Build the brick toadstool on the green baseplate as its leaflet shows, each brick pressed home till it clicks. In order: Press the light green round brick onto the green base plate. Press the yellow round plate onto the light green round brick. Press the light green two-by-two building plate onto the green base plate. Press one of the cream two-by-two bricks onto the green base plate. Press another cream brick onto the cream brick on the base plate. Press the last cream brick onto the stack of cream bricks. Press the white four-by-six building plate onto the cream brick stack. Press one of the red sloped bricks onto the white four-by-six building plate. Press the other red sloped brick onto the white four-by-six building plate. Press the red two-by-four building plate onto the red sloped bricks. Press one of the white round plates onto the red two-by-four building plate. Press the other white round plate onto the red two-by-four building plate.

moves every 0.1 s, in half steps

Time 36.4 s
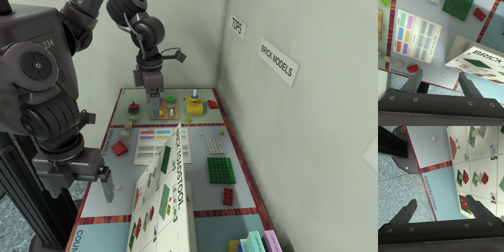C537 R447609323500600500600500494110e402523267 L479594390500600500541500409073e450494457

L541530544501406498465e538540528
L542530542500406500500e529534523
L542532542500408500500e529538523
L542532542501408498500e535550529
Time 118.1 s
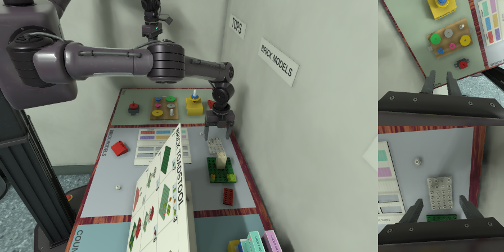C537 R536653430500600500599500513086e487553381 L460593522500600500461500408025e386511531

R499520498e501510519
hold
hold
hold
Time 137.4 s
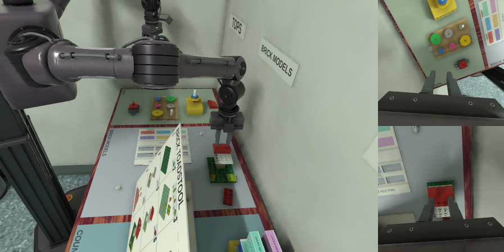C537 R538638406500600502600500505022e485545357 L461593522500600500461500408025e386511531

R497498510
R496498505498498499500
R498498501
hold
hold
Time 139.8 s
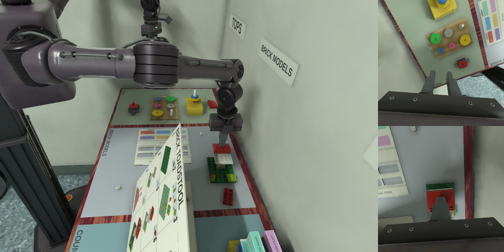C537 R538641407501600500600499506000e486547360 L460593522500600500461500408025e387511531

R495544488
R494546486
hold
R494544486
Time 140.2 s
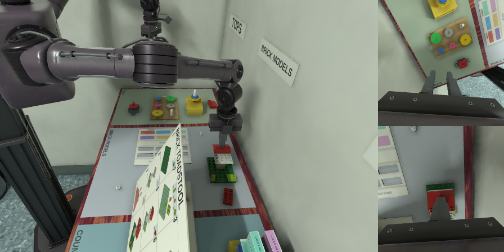C537 R538641407501600500600499506000e486547360 L459593522500600500461500408025e387511531

R495534488
R496522491
R495510494
R497500495
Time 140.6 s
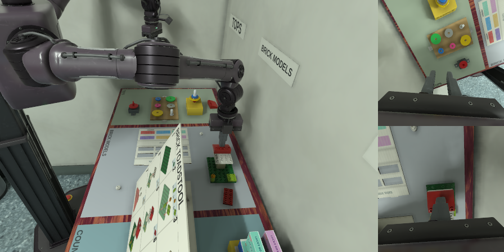C537 R538641407500600500600500506000e486547360 L460593522500600500461500408025e387511530

R497492497500500500500
R496486499e500490506
R495486503e501492511
Re502500509
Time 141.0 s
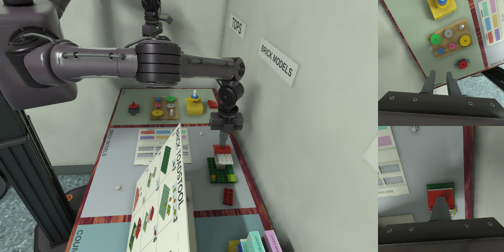C537 R538639407500600500600500505000e486545360 L461593522500600500461500408025e386511531

hold
hold
hold
hold
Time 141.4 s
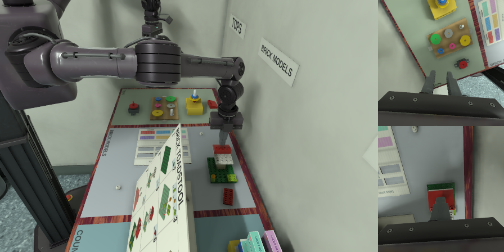C537 R538639407500600500600500506000e486545360 L461593522500600500461500408025e386511531

R498474499
R497454495
R496460470
R497484447
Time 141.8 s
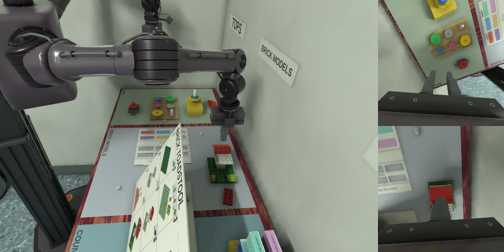C537 R538633405500600500600500506000e485542357 L460593522500600500461500408025e386511531

R498518448
R500544465500498500500
R499548483e504516507
R499536496
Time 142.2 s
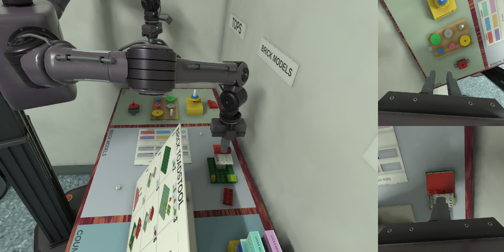C537 R538640396500600500600500506000e484545352 L461593521500600500461500408025e386511531

R498516501
hold
hold
hold
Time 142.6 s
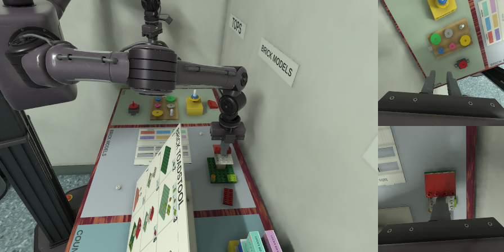C537 R538642396500600500600500506000e484546353 L460593522500600500461500408025e386511531

R499500498
hold
R497504497
R496506499
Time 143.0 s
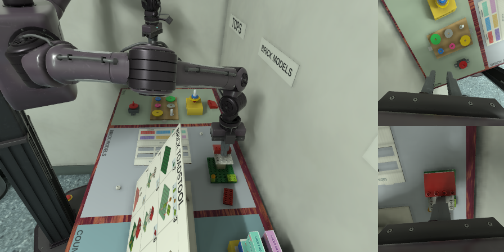C537 R538643396500600500600500506000e484546352 L461593522500600500461500408025e386511531

R496506499
R498506499
R498506499
R498506501
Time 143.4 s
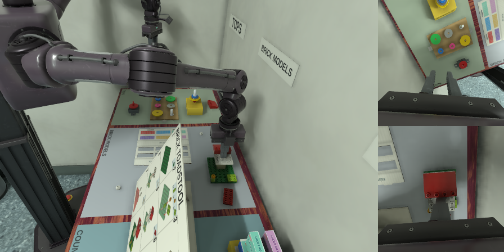C537 R538644395500600500600500506000e484547353 L460593522500600500461500408025e386511531

R498512501
R496518501
R496520499
hold
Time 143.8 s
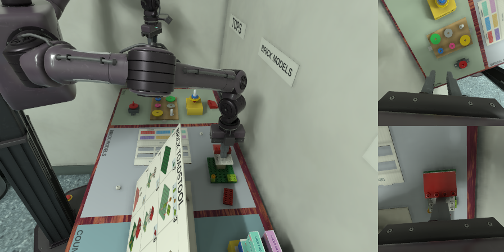C537 R538644395501600500600499506000e484547353 L460593522500600500461500408025e387511530

R496510499
R498502499
R498494501
R498490501
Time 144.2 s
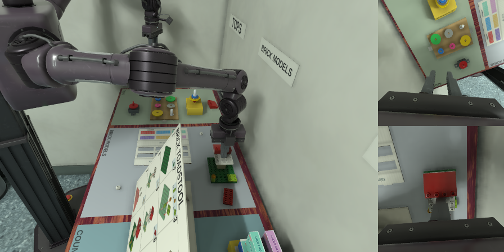C537 R539644396500600500600500506000e484547353 L461593522500600500461500408025e386512530

hold
hold
R496496499
hold
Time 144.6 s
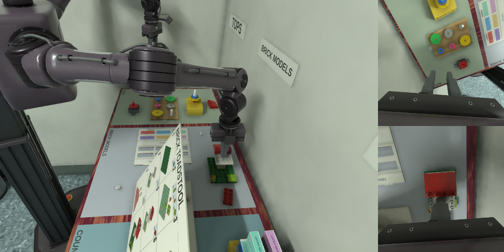C537 R538643396500600500600500506000e484547352 L460593522500600500461500408025e386511531

R498494499 L498496499
R496472501 L498478499500496500500e504484487
R493444504 L496458501500490500540e500470477
R480420517 L496460501500472500540e502476480
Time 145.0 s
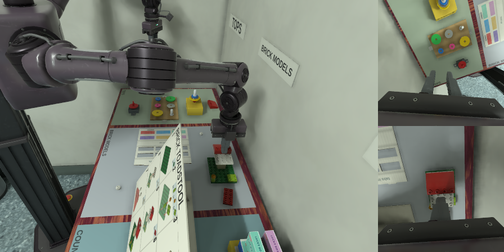C537 R538639396500600500600500506000e483544351 L461590522500600500463500407025e385508528

R467406534 L496472501500452500540e505482483
R458402550e493444517 L502484509500442500540e510492488
R454406558e490432526 L505492518500436500540e512502493
R452410559e487428532 L507502521500434500530e515502492
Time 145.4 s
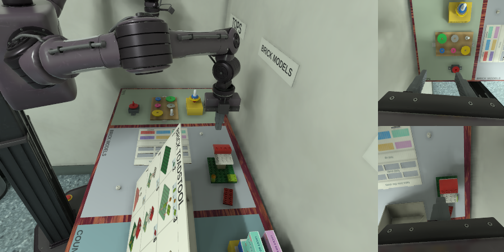C537 R530616406501600500600499506000e481532352 L461584523500600500506500400071e386505526

R450412558e483428537 L507508519500436500500e516504496
R448410558e480428540 L507510519500436500500e518514503
R448410558e475430545 L505512518500436500500e519520507
R450412558e469430549 L506512516501442498500e517518507
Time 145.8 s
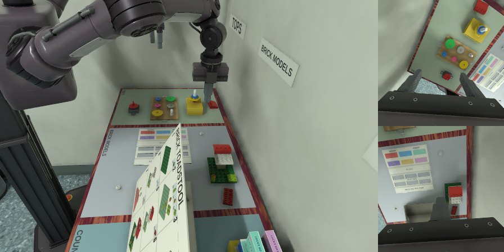C537 R520597419500600500600500506000e476516359 L464586528500600500553500415086e388507526

R450414558e462430552 L504510514501452498500
R454424551e466446546 L502504509500474500500
R463436541e472460540 L498500501500492500500
R473454530e475468535
